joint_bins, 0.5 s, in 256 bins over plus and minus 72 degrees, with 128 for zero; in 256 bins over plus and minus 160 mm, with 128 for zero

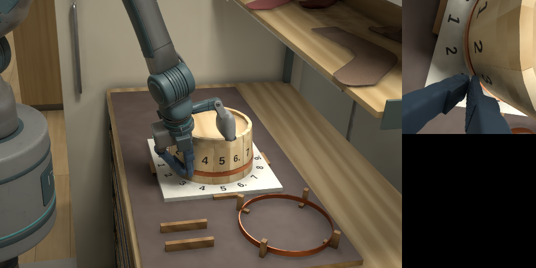R joints 18 33 125 -134 -21 -156, 491 -81 67, 19 21 -96, 98 7 20, 2. Torso joints 247. Base. Camera 332 -1103 701, 16 87 -46, 99 -16 5

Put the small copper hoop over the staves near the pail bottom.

130 121 130 124 126 138 37 128 128 128 128
